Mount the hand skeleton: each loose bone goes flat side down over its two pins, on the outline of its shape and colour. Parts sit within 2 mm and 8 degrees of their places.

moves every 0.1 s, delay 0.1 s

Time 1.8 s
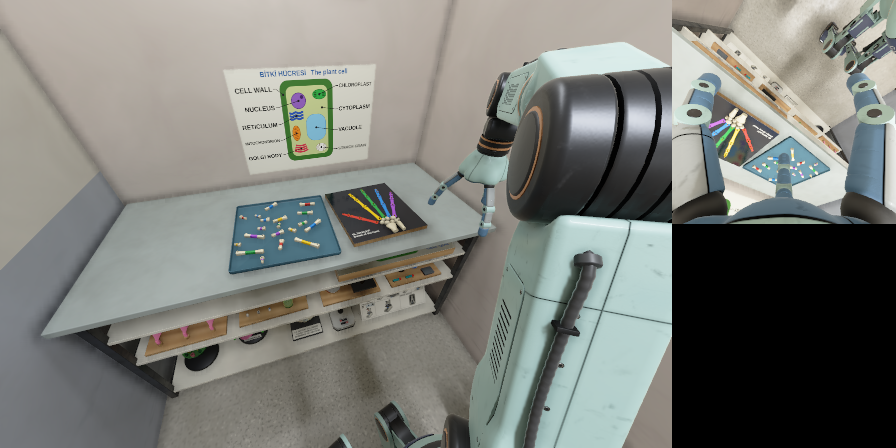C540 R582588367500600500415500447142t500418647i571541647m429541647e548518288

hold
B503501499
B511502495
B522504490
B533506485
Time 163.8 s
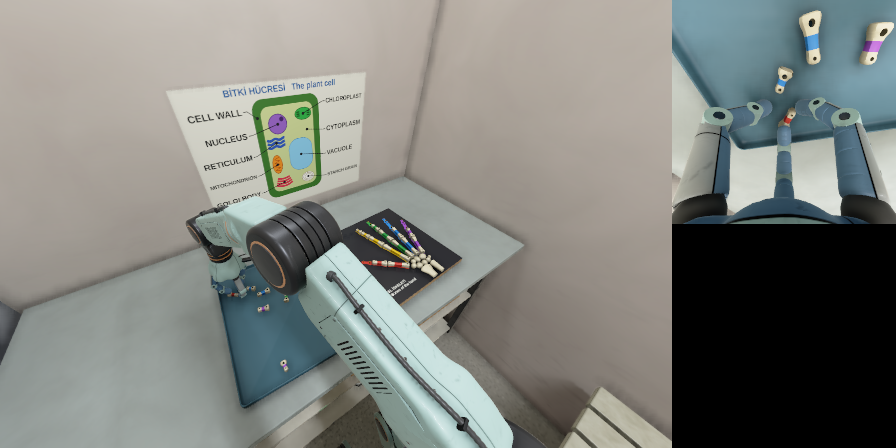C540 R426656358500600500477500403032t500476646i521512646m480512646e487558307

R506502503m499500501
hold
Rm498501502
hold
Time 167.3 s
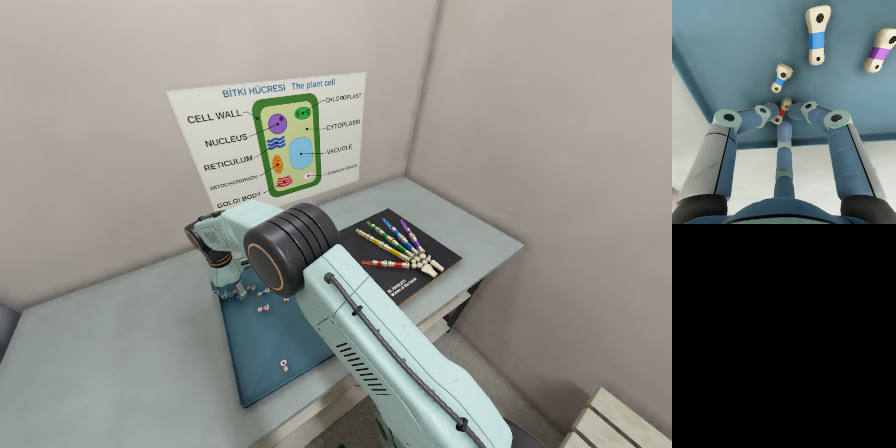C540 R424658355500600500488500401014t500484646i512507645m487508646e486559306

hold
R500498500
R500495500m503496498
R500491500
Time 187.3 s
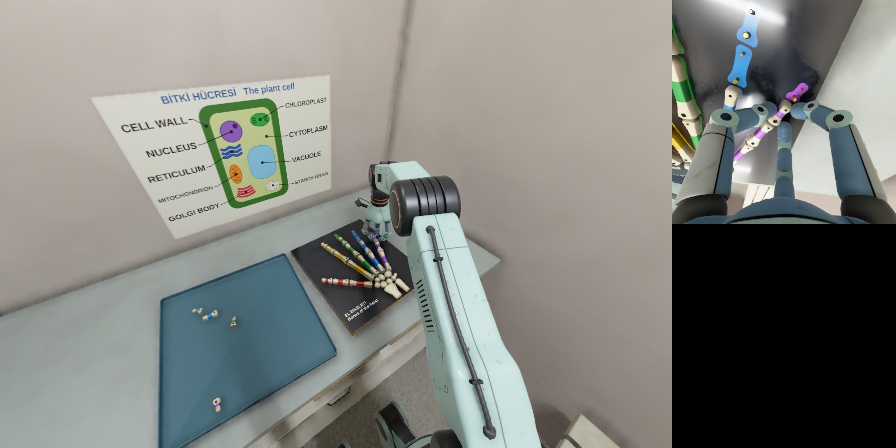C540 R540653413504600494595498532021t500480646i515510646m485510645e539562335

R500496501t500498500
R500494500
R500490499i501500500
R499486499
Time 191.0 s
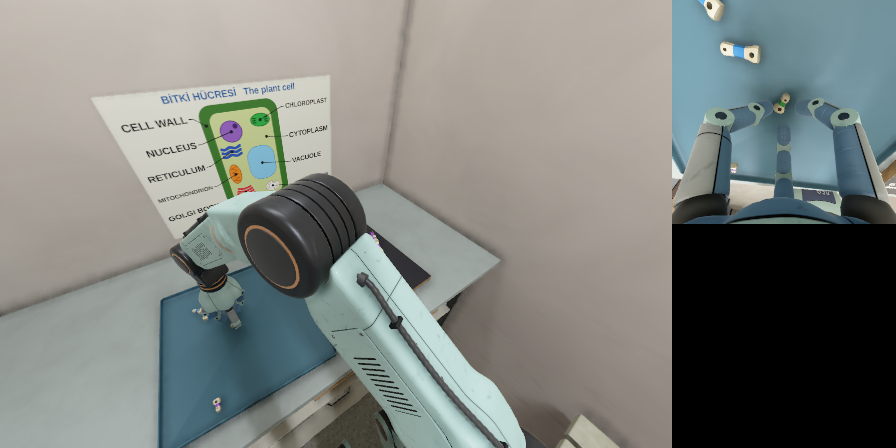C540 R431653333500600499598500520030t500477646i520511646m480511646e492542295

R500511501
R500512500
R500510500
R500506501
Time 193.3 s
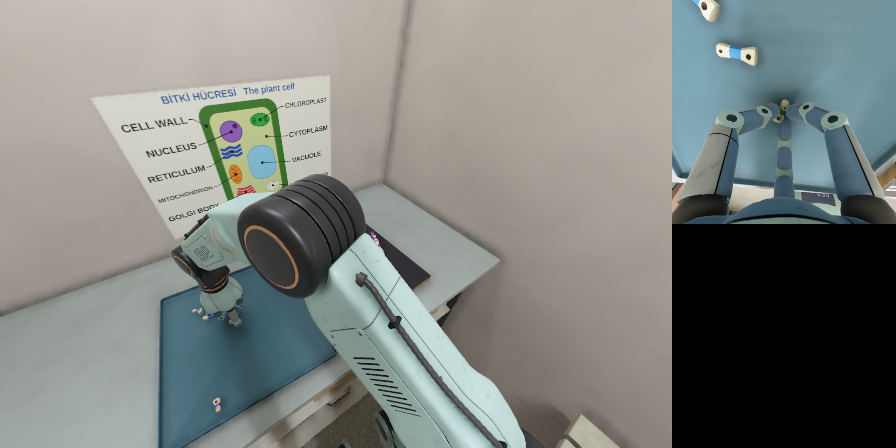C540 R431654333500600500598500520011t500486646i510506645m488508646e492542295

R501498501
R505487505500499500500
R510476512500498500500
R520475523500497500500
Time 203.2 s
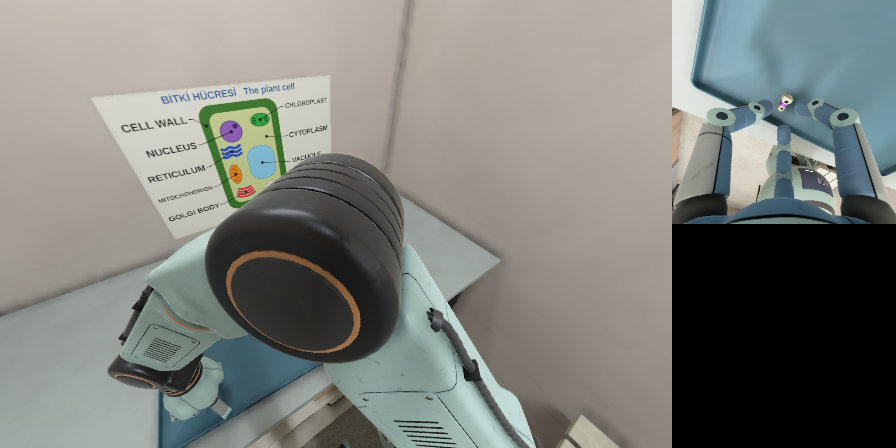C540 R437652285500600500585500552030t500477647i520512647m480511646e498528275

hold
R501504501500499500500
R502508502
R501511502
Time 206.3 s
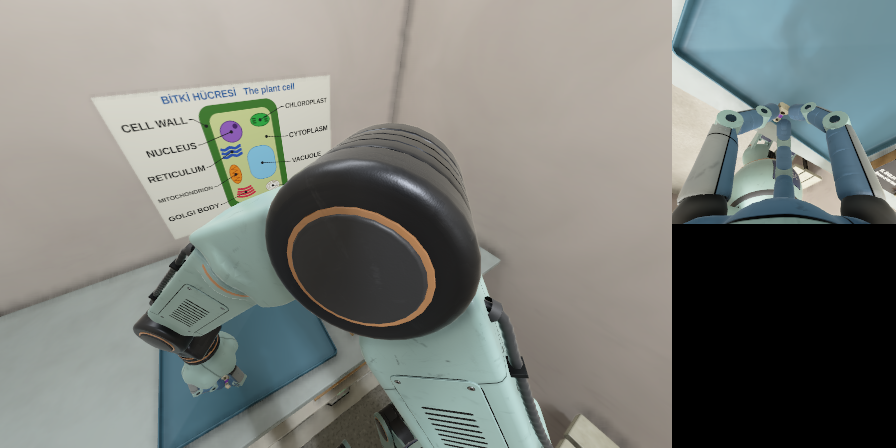C540 R445643296499600500571501570011t500485646i512508646m490506645e508523277

R539496552501468499500
R538500552501468499500
R538501553501467499500t500503499i498496499m501499500
R539500553501467500500m502499499
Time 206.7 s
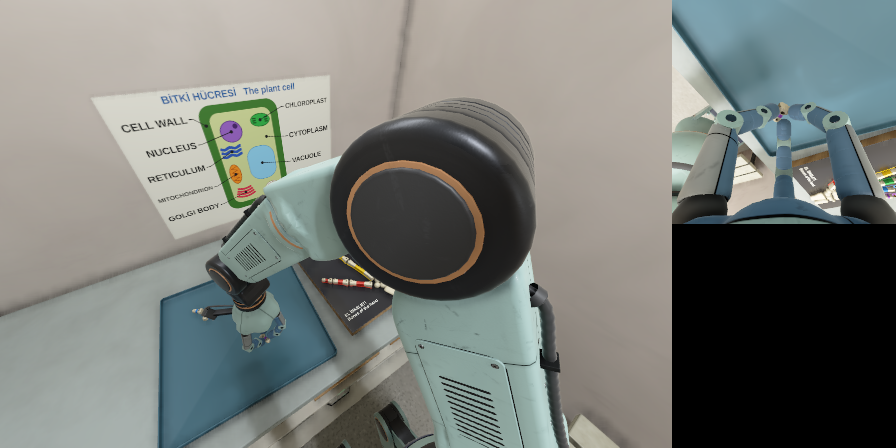C540 R464641321499600500526500596011t500485646i512508646m490506645e518521283

R539500552501468500500t500504498
R538501552501468499500i497495498
R537501553501467499500
R538501553501467499500
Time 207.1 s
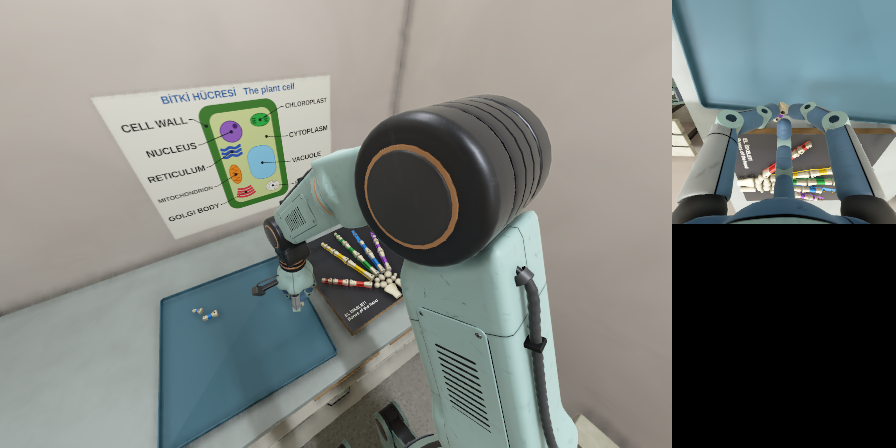C540 R481641343499600499478500598010t500486646i512507646m491506645e521523291

R538500552501468499500
R538500553501468500500
R537501553501468500500
R538501553501468499500
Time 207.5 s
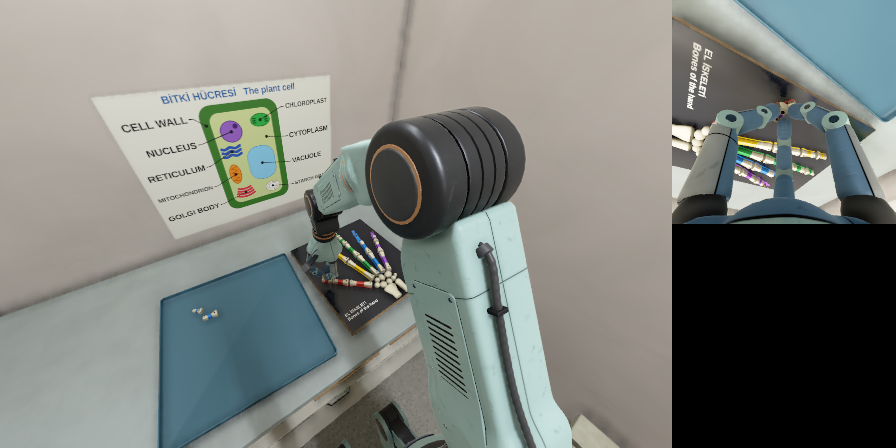C540 R496641363498600499440500580010t500486646i512507646m491506645e524527299

R538501553501468499500m500500501
R538501554501467499500
R538503553501467500500
R538505553501467500500i497496498m501499499
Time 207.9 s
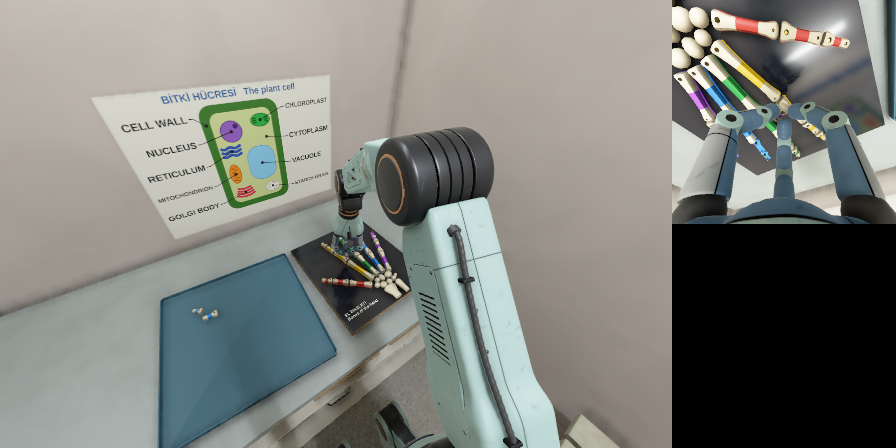C540 R512641386499600499409499543010t500486646i512507646m490506645e528536313

R537507552501469499500
R535508549500470499500
R529509542500475500500
R523510533501480500500
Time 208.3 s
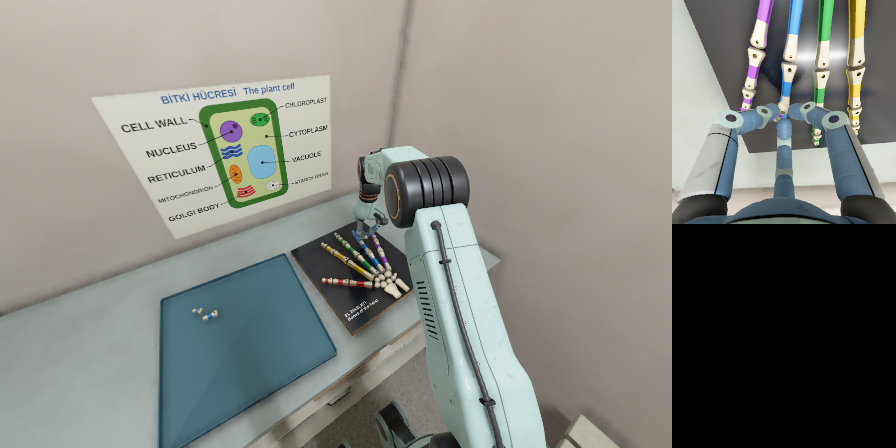C540 R531644411499600498400499491010t500486646i512507646m491506645e537557332

R515510521501486500500
R509509513501492500500
R504507507m499501501
R500504502
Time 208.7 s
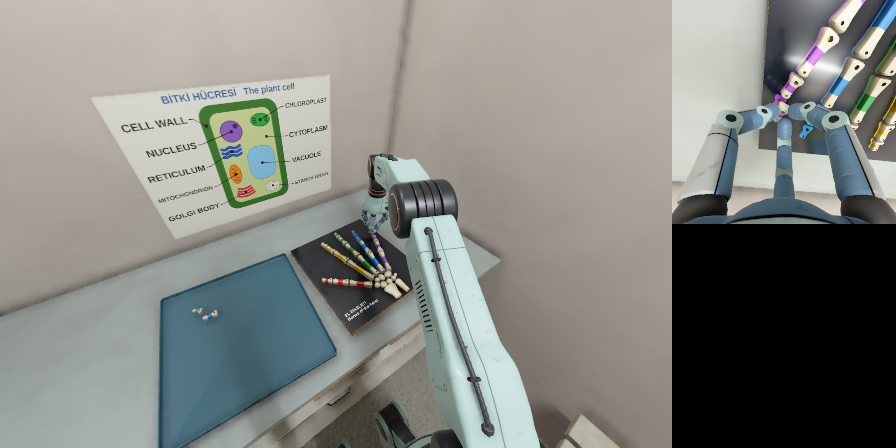C540 R537648420499600498404499473010t500486646i512507646m491506645e539566337

hold
Rm500499499
R500500500
hold
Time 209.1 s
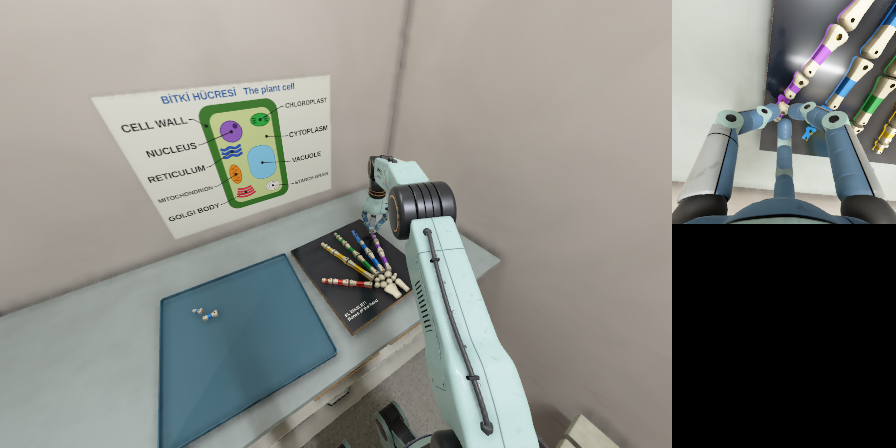C540 R537649420499600498404499473010t500486646i512507646m490506645e539566337

hold
R500503500501504505500
R499506501502508510500
R500507501502506507500
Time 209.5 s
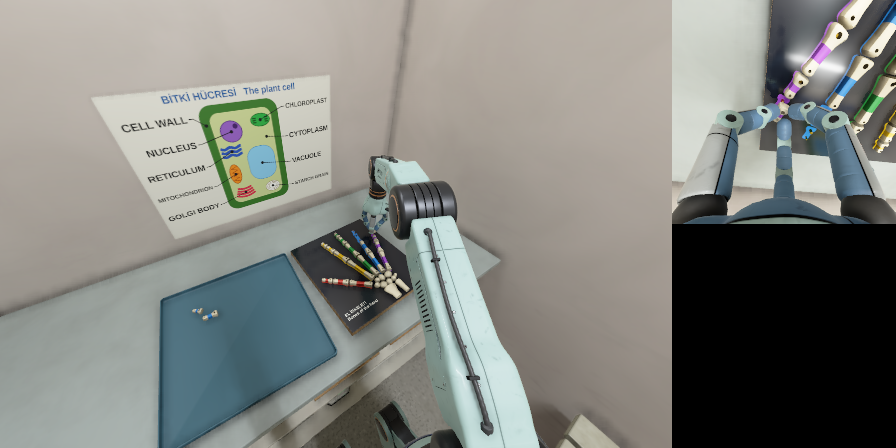C540 R537649420496600499403496476010t500486646i512507646m490506645e540565336

R500507501
R499507500500501501500
R500507500
R500508500500500500500
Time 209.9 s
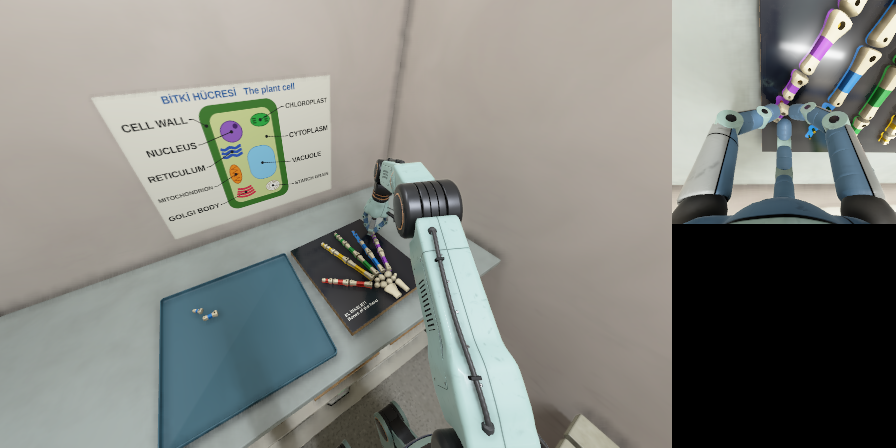C540 R536652421490599502402490481010t500486645i511508646m490506645e541565336

R500509499
Rt500501501
Rt500501501
Ri497492497
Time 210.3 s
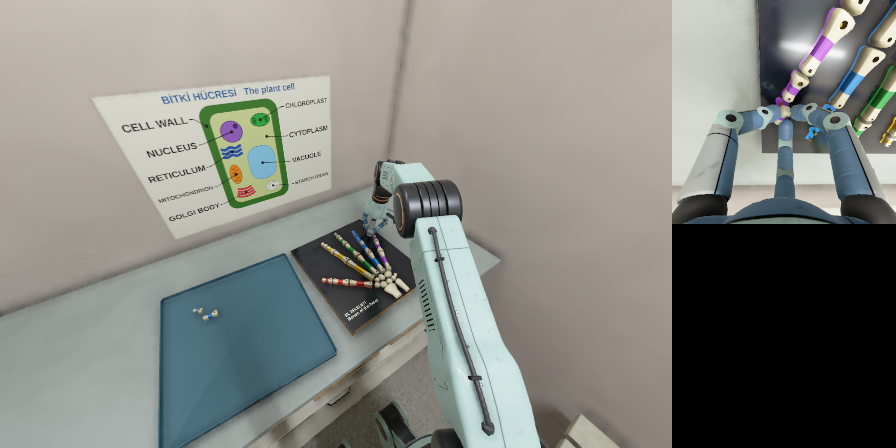C540 R536653421490599502402490481011t500487645i511510646m490508645e541565337

Rm501497500
R501506500
R501502500
R500498500
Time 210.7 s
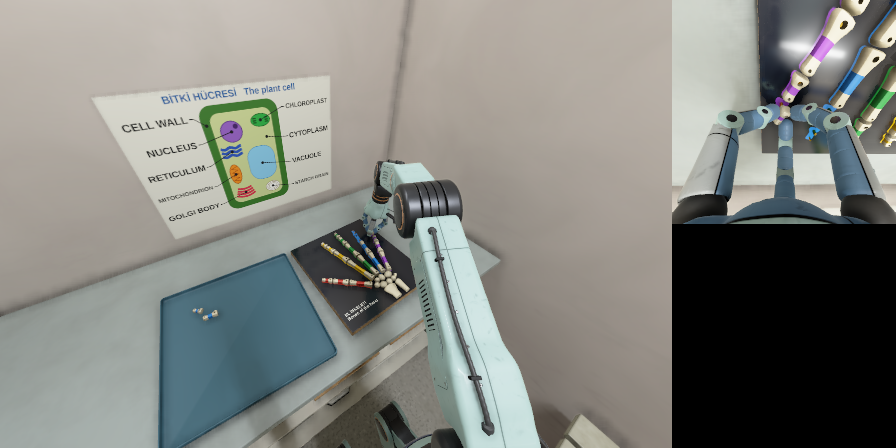C540 R536653421490599502402490481011t500487646i511510646m490508645e541565336

R500497500
R500497500
R500497500i497495498m499499500
R500498500t500504498
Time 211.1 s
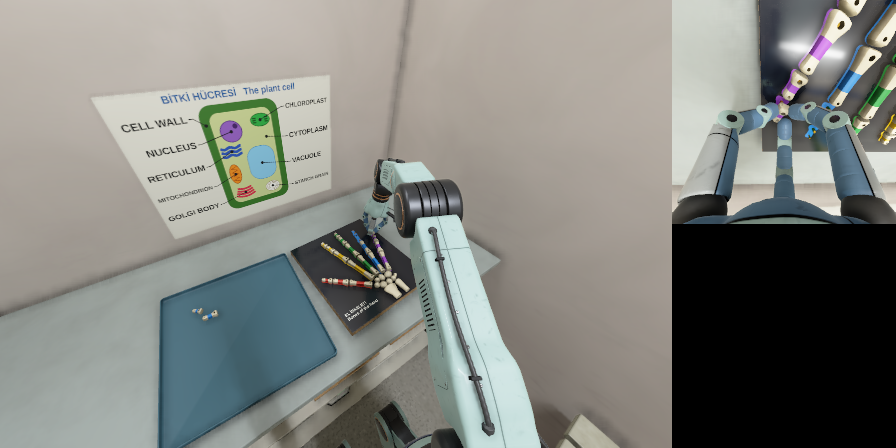C540 R536651421490599502402490481011t500485647i512507646m491506645e541564336

hold
hold
R501500499500495500500
R501501499499492500500
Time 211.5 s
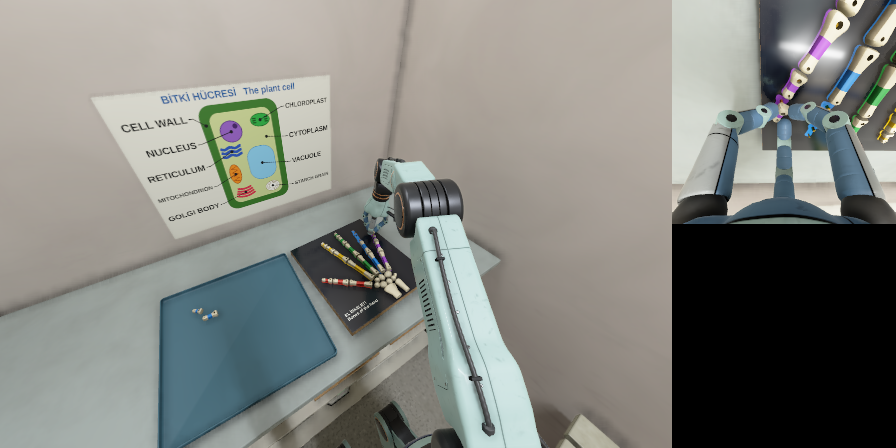C540 R536651421490599501402490480011t500485647i512507646m490506645e541564336

R501502500499494500500
R500502500i498496499
R500503499
R500504499
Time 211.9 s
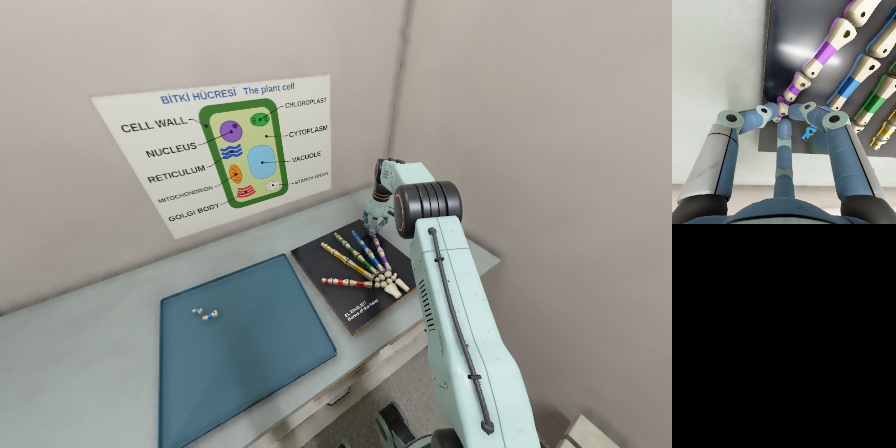C540 R537652420490599500404490473012t500485647i512507646m490506645e542565337

R500505500
R500506500
R499504501
hold
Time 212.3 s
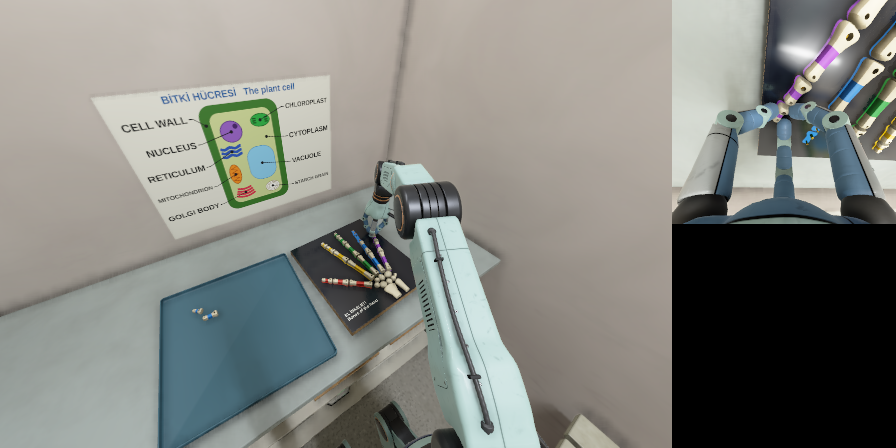C540 R537653420490599500404490474012t500485647i512508646m490506645e542566337

Rt500505498i497495498m501500500
hold
hold
hold
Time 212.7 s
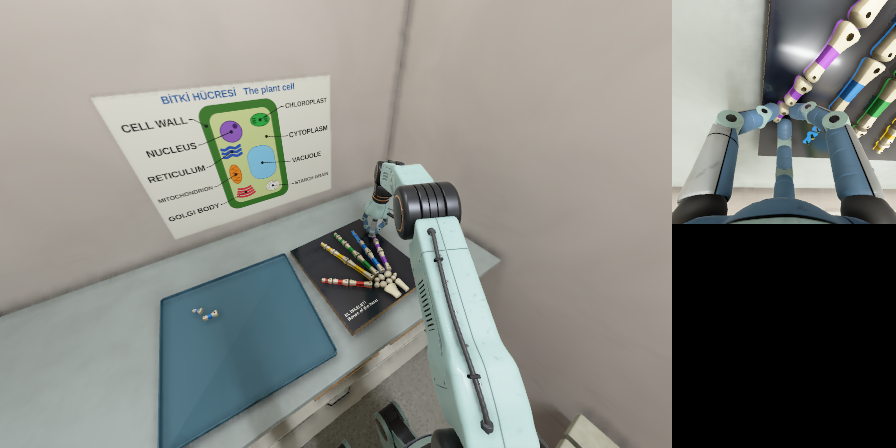C540 R537653420490599500404490473012t500485646i512508646m490507645e542566337

R500501500t500502499i498497499
Rt500499500i500499500
R500500500t500498500i502501500m498501500
Rt500495500i504502500m496502500
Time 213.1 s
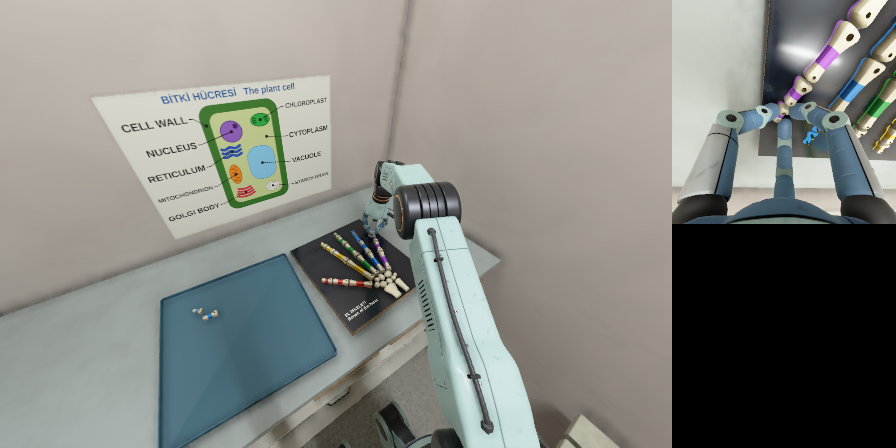C540 R537653420490599500404490473012t500485646i513508647m490507646e542566337

R499500500t500489500i510505500m489506501
Rt500488500
R499499499t500489500m492504501
R499499499t500492500
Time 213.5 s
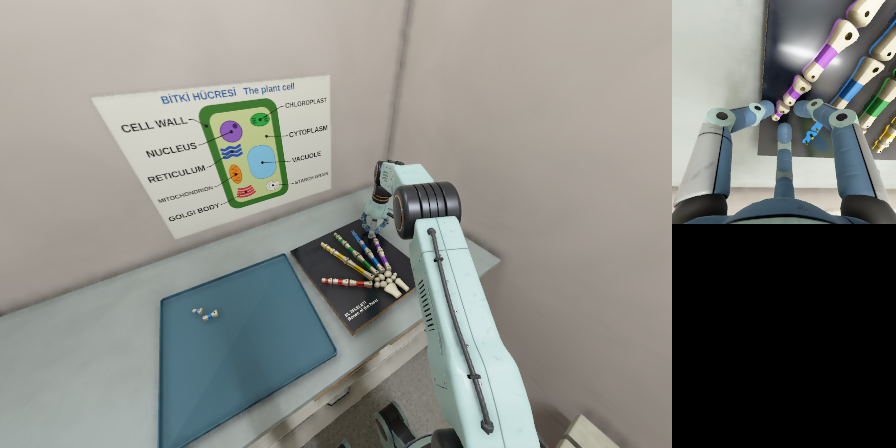C540 R536653420490599500404490473032t500474646i521513647m481512646e541566337

R499497500t500497500i501500500
R499494500t500503501m499500500
R500490500m499500500
R500486499t500504500
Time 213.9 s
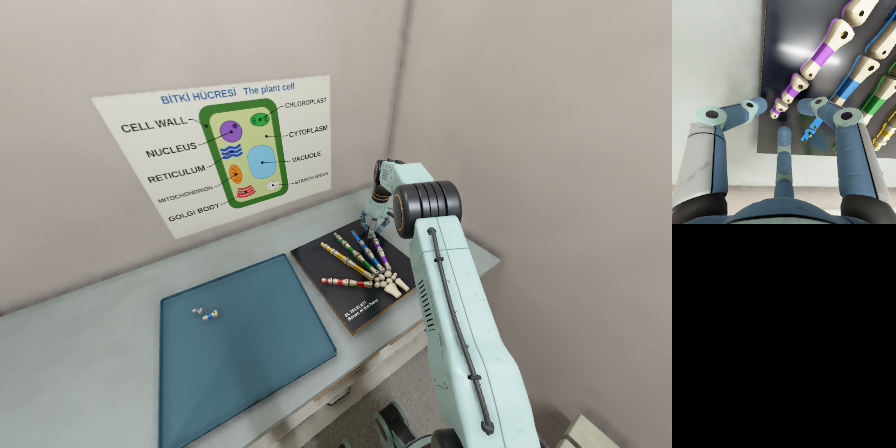C540 R536651420490599500404490473037t500471647i523513647m478513647e541564336

R495483496500498500500
R487482492500495500500
R476484484500490499500
R465487476500485499500
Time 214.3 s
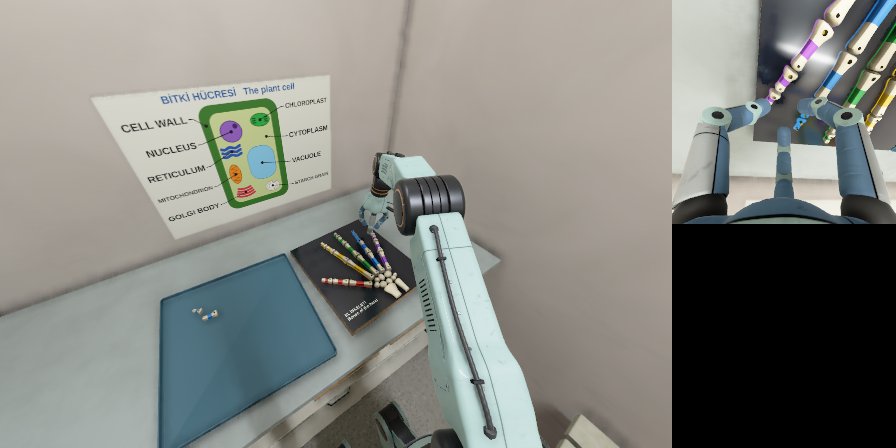C540 R532644417490599500406490468036t500474646i523513647m478513647e538558332

R455491469500481499500
R450495465500478499500
R447497464500477499500
R447499464500477499500
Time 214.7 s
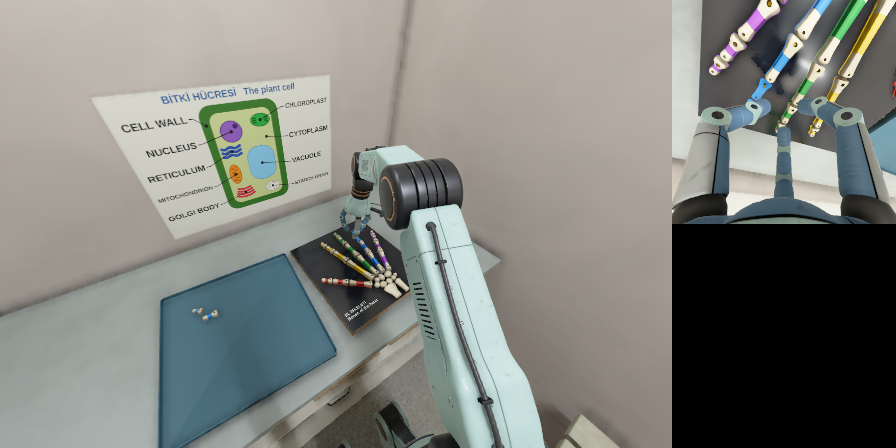C540 R515641406492600498417492446036t500474646i523513647m478513647e531549326

R447500464500478499500
R447500464500478499500
R447500464501477499500
R448500465501477499500
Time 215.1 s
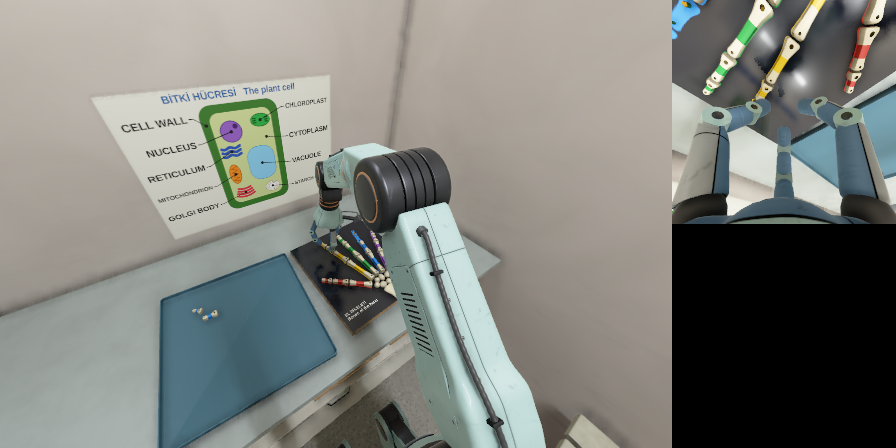C540 R492640390495600496440494420036t500474646i523513647m478513647e520543317

R447500463500478500500
R448499464500478500500
R448500465501478500500
R448500465501478500500
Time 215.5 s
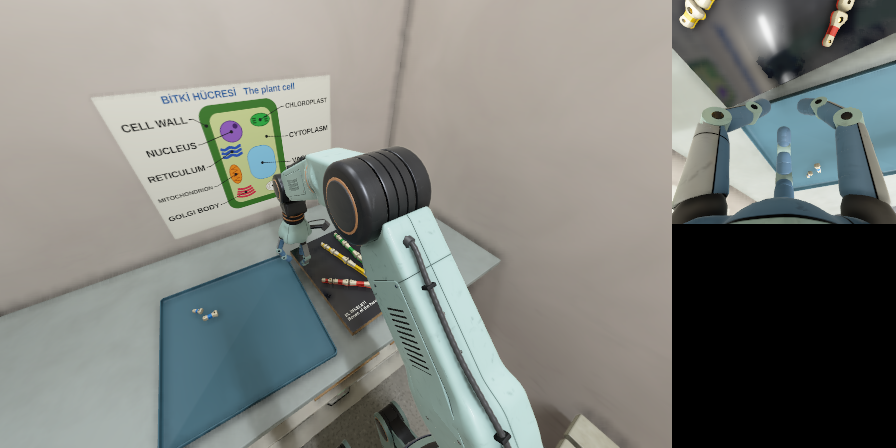C540 R466640372498600496475496403036t500474646i523513647m478513647e509540308

R448500464501478500500
R448500464501478500500
R449503464501478500500
R449507465501478500500
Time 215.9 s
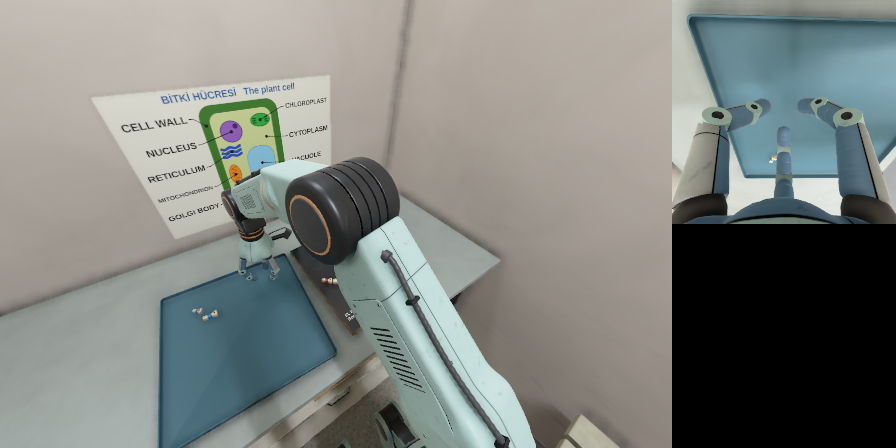C540 R442640356500600498509498400036t500474646i523513647m478513647e498542302

R449511465501478500500
R451512466501479501500
R457513470500482501500
R467514477500486501500
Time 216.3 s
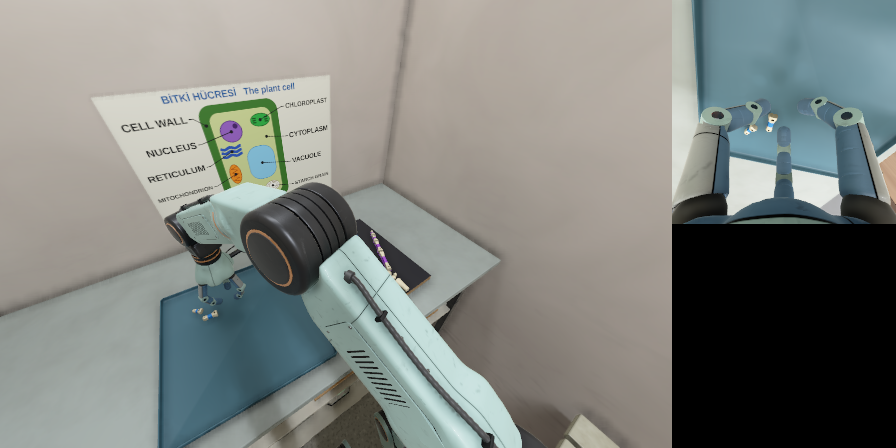C540 R421645341500600500540499409036t500474646i523513647m478513647e486550297

R478516485500491501500
R487515491500495501500
R494510496
R499505499
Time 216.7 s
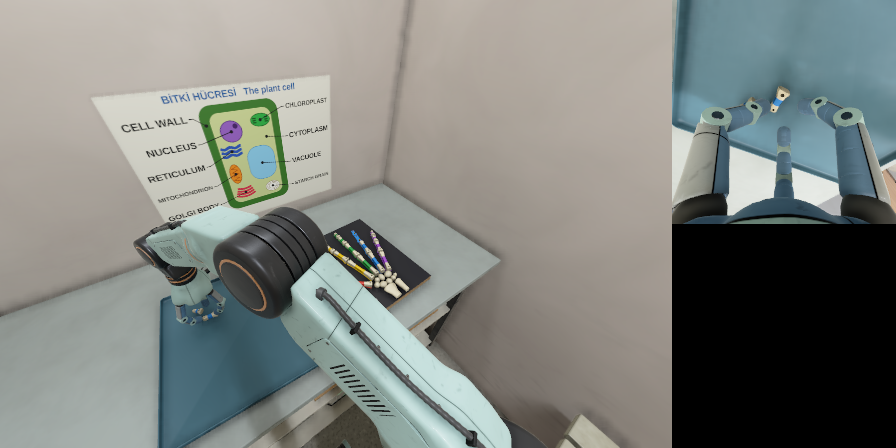C540 R412652335500600500551500414036t500474646i523513647m478513647e481555296

R501502501500500500500
hold
hold
hold
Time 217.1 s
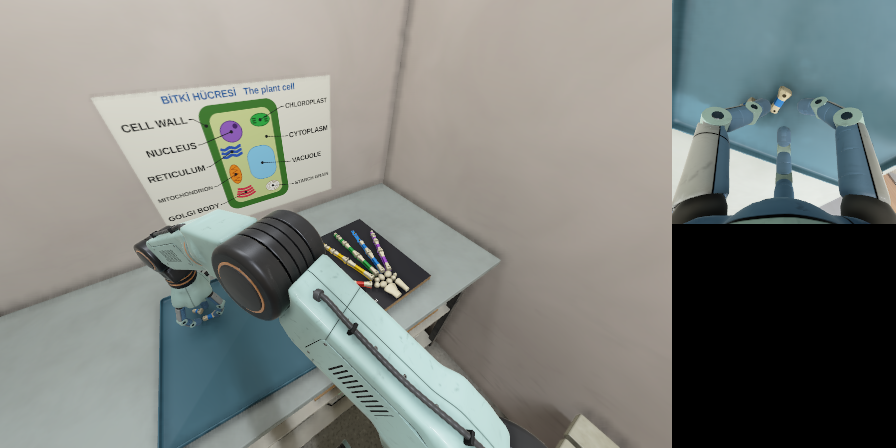C540 R412652336500600500552500414036t500474646i523513647m478513647e481555296

R500504500
R499509501500501500500
R499512501
R499512501
R500509500
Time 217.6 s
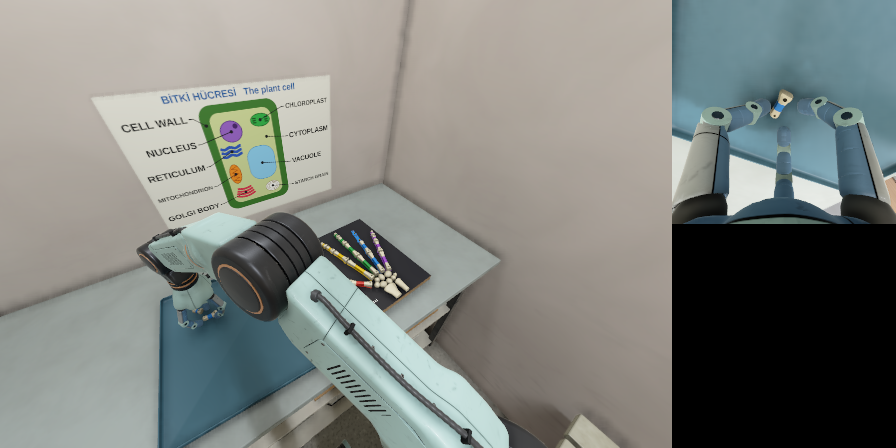C540 R412656336500600500551500414036t500474646i523513647m478513647e481557297

R500506500
hold
R500501500
hold
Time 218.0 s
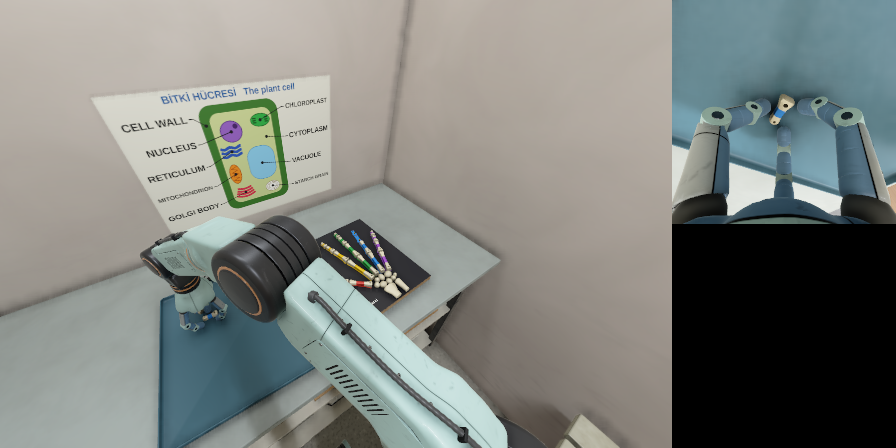C540 R412658336500600500551500414036t500474646i523513647m478513647e480558297

hold
Rt500511500i490494500m510494500
hold
R500500500t500512500i489494500m511494500
Rt500503499i496498498m504498498
Rt500503498i496497497m505497497
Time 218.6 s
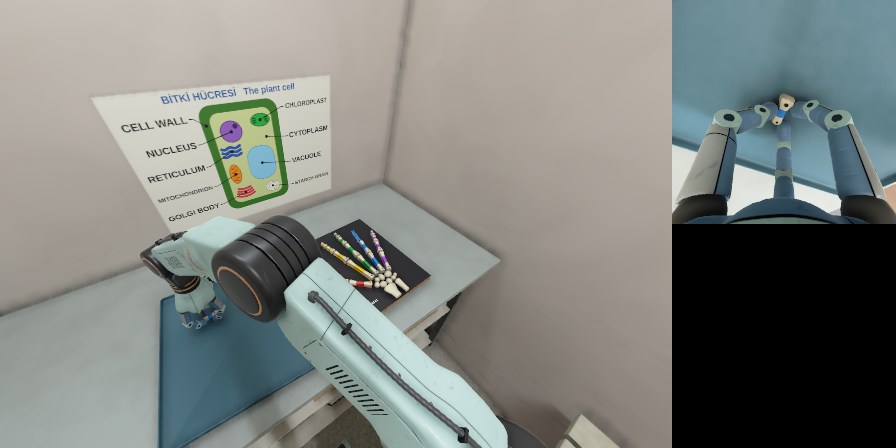C540 R412658336500600500551500414017t500484647i514508647m486508647e480558297

R500501500i499498498m503497497
Rt500505498i499498500m505496498
Rm504496499
Rm504495499
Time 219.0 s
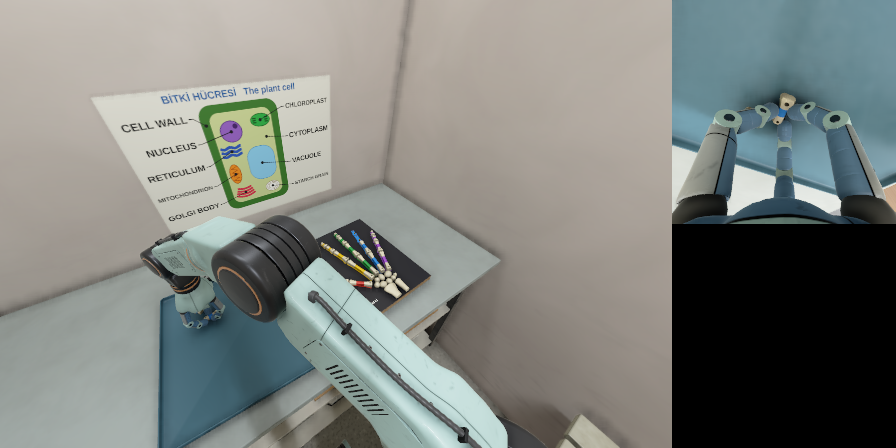C540 R412658336500600500551500414013t500485646i511507645m488508646e480558297

Rm503495498
hold
hold
R500499500
